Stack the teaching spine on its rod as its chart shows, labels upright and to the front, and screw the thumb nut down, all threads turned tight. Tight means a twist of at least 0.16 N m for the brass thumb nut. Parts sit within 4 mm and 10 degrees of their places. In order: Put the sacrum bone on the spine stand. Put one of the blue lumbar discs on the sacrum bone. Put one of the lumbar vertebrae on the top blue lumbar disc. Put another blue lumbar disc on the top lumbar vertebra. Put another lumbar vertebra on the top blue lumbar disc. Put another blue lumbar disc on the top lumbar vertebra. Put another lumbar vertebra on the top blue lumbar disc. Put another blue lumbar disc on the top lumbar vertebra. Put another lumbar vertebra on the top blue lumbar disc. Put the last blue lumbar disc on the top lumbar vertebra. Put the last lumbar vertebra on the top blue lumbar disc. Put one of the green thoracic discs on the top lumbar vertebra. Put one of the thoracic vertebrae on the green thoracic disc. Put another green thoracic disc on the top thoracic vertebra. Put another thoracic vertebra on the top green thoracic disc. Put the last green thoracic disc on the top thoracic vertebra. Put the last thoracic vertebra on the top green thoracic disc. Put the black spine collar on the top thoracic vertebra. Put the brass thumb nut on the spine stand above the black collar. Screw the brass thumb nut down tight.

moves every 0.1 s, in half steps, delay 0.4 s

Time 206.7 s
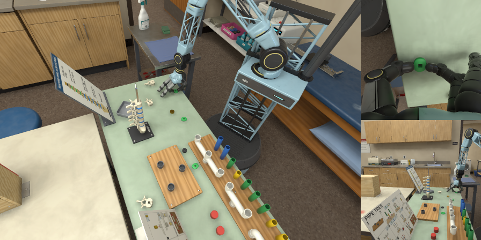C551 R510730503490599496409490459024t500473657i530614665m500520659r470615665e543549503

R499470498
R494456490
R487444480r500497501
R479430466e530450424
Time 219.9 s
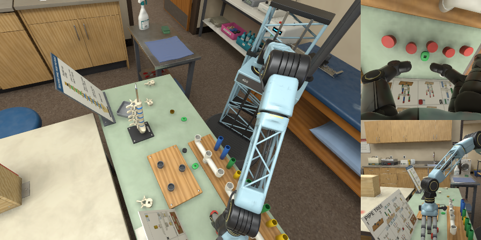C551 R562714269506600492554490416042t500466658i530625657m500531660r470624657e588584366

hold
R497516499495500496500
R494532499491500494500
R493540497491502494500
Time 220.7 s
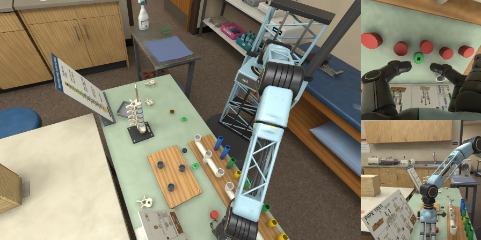C551 R562723265509599487553484417042t500466658i530625657m500531660r470624657e584590366

R501512502
R501506502
R500506500
R500506500
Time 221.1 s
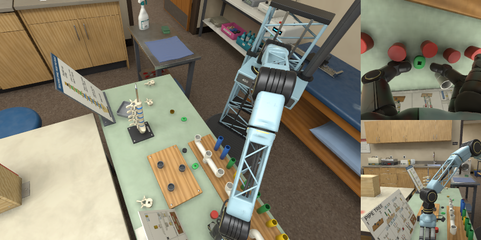C551 R562729265509599486553483417042t500466658i530625657m500531660r470624657e583594365

hold
Rt500499501
hold
hold
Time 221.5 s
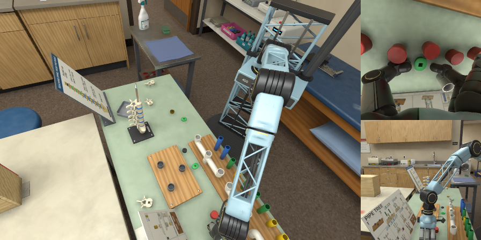C551 R562730265509599486553483417041t500467657i530625657m500531660r470624657e583595365

R500502500
Rt500501501m500498500
Rt500505501m500495500
hold
Rm500495500
Rt500503500m500495500
Rt500503500m500495500
Rm500495500
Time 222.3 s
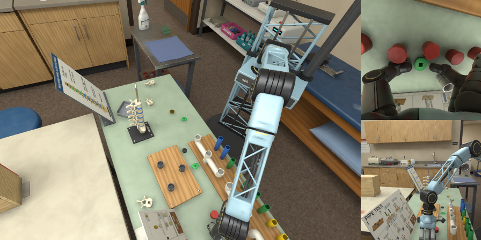C551 R561730265509599486553483417034t500470658i530625657m500528660r470624657e583595365

Rt500503500m500495500
Rt500503500m500495500
Rt500499500m500499500
Rt500500499i500498502m500497498r500498501
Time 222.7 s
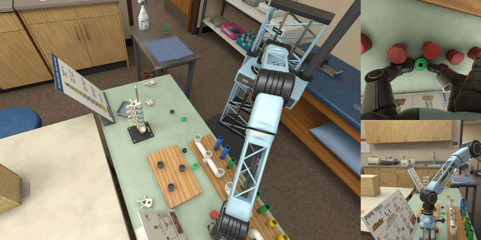C551 R562730265509599486553483417025t500473658i530625657m500522660r470624657e583595365

Rt500501499i500493506m500495497r500493506
Rr500493506
Rt500503500i500492506m500494498r500492506
Ri500492506r500492506
Ri500492506r500492506
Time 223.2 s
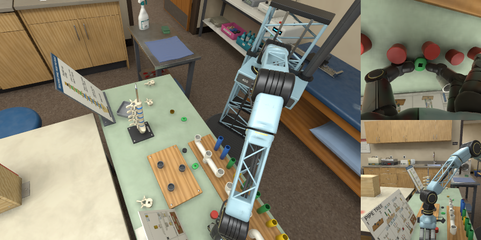C551 R562730265509599486553483417023t500474657i530621660m500520660r470621660e583595365

R500494500t500503499i500492505m500494497r500492505
R500488500i500492505r500492505
R500478500i500492505r500493504
R501468502i500492505r500493504
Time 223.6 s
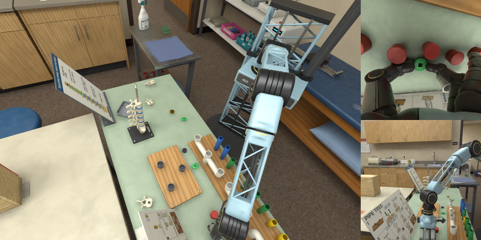C551 R562730265509599486553483417023t500474658i530613666m500520661r470613666e583595365

R498454504
R492438510
R482422523502506499500e502436525
R474414538502512499500e502424532
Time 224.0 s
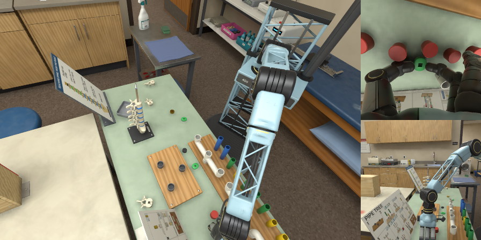C551 R562725265509599485553483417023t500474658i530604672m500520661r470604672e583591366

R463408554502516499500e499414543
R453406568504520500500e496410553
R444408576504524500500e496412557
R442412580504526500500
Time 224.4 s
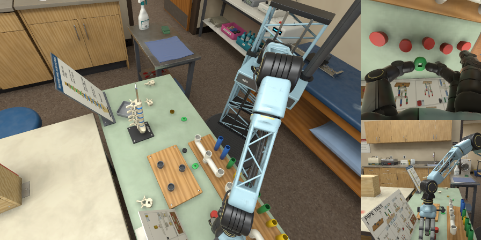C551 R558710270508599485549483414023t500474658i530601674m500520661r470601674e584578371

R440418585504528500500
R437422587504530500500
R436426590504532500500
R436430590504532500500
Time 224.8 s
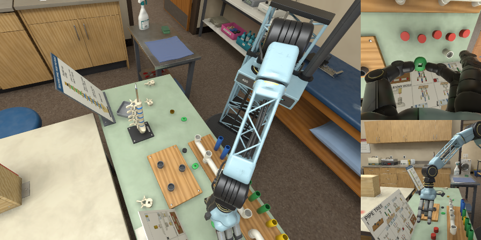C551 R545688288505599485531484406023t500474658i530601674m500520661r470601674e583558384

R435432591504534500500
R433434592504536500500
R432436595503536501500
R432438595503534501500
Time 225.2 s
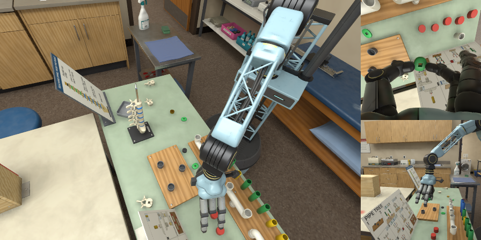C551 R532672308501599486508486401023t500474658i530601674m500520661r470601674e584543397

R432438595503536501500
R432440595503536501500
R432442595501534502500
R431444596501534502500
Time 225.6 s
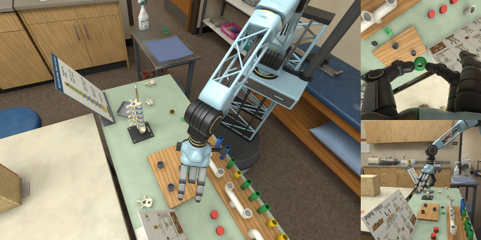C551 R519659326498599487484487402023t500474658i530601674m500520661r470601674e585532410

R431446596500534500500
R431446596500534500500
R430446599501532502500e506482532
R432448598499530503500
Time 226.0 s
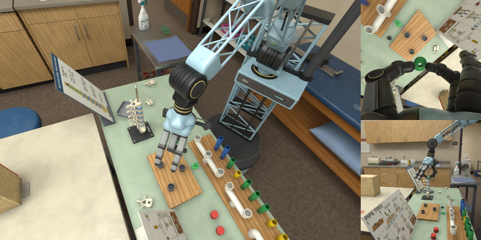C551 R504647347494599488459486410023t500474658i530601674m500520661r470601674e587525421

R432450598498530501500
R428452600498528501500
R431456596498524501500
R435458591499522503500
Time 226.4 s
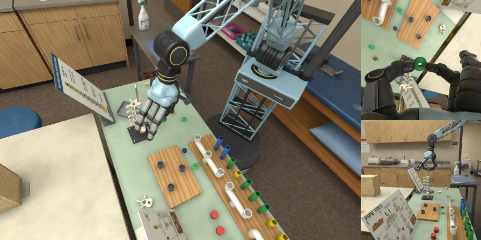C551 R488634371490599489436485425023t500474658i530601674m500520661r470601674e587520429

R439464586501518502500
R445470578500514500500
R453478568500510500500
R460482556498508501500
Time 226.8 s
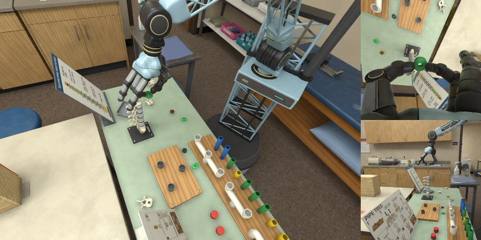C551 R475625389487599489424483437023t500474658i530601674m500520661r470601674e585519436

R470492543
R477498531501500502500
R487500517
hold
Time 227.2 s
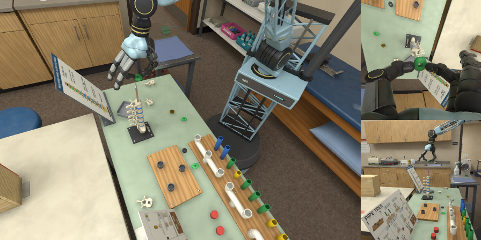C551 R464620404486599490419483444023t500474658i530601674m500520661r470601674e580520440

hold
hold
R500522500
R500540500500502500500
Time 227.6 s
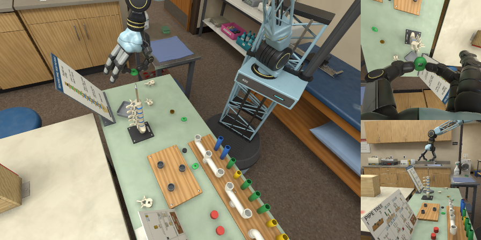C551 R461619409486598490419482443023t500474658i530601674m500520661r470601674e579520442

R500550500
R500548500
R501540502
R500530500
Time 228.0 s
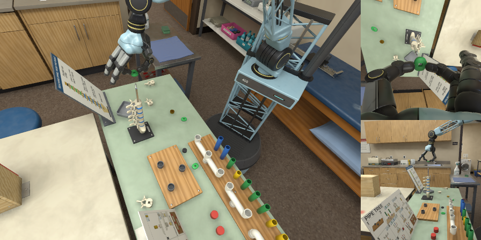C551 R461625409486598490419483444023t500474658i530601674m500520661r470601674e578521441

R502524499
R502524499
R500526500
R500528500
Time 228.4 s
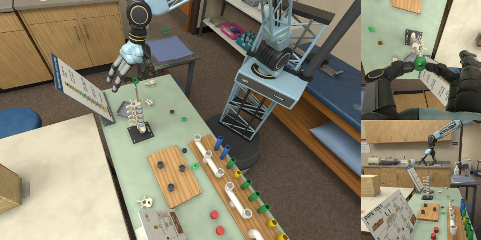C551 R461633409486598490419483444023t500474658i530601674m500520661r470601674e575523440

R500530500
R500532500501500502500
R502532499513500509500
R503530498525500517500
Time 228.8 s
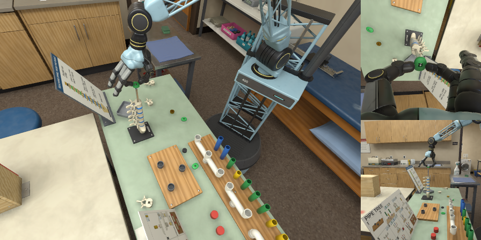C551 R461639409486598490419483444023t500474658i530601674m500520661r470601674e574524439

R506528494530500521500
R504528495529500520500
R504528495529500520500e533520422
R504528495529500520500e535526416
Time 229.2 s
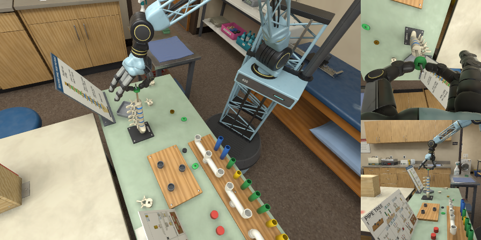C551 R461646409478597502420483442023t500474658i530601674m500520660r470601674e575525434

R504526495529500520500e535530414
R502526496529498520500e536536411
R502524496527498521500e539544409
R502524496526500519500
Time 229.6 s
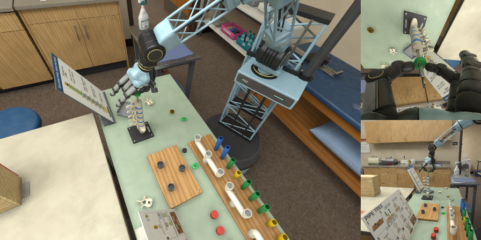C551 R461652409465591521422484439023t500474658i530601674m500520660r470601674e581529418

R502530499517500513500
R502536499
R500530500
R500518500
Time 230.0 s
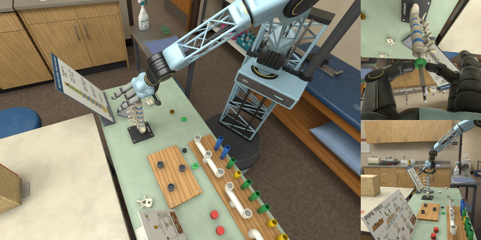C551 R461657409453581537425486436023t500474658i530601674m500520660r470601674e588538400

hold
hold
hold
Rt500502500m500496499
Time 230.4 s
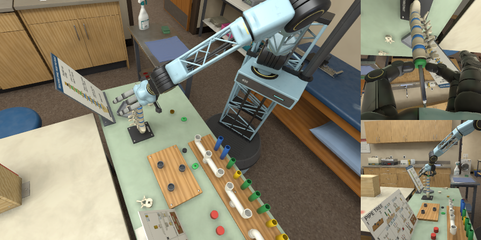C551 R461662409452579538425486436023t500474658i530601674m500520660r470601674e588542395

R502500499t500499500m500499500
Rm500501500
hold
Rt500498500m500502500
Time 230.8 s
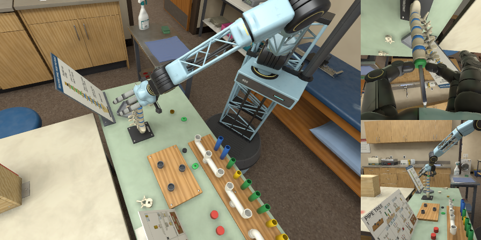C551 R461662409452579538425486436023t500474658i530601674m500520660r470601674e588542395

Rt500497500i500509495m500505500r500509495
Rt500494500i500516490m500508500r500516490
Rt500492500i500516490m500510500r500516489
Rt500494501i500513491r500515489
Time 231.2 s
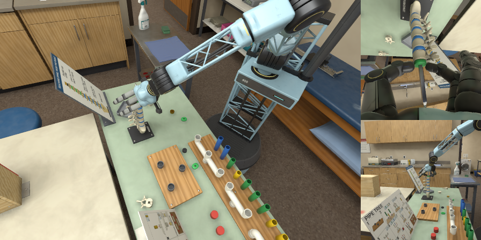C551 R461662408452579538425486435025t500473658i530601674m500521660r470601674e588542395

Rt500497500i500510492r500510492
Rt500499500r500507494
R502498499i500505496
R503496498i500503497r500502498
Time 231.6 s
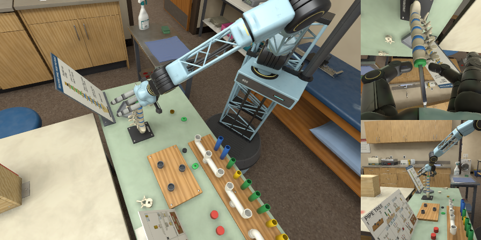C551 R461662408452579538425486435040t500466658i530617664m500530661r470617663e588542395

R507490496
R512484490i500503497
R521474484
R527466478
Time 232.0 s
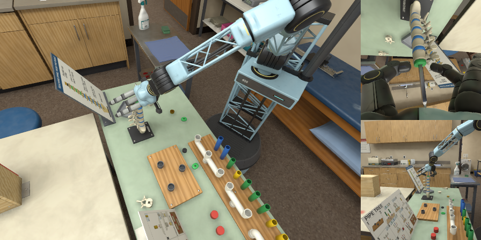C551 R462661408452579538425486435043t500465658i530622659m500532661r470624657e589542395

R509450485495500492500t500497502m500504501
R485436495487500483500t500496503m500505503
R465444531479500475500e451460583
R463466561475500471500t500498501e441474578
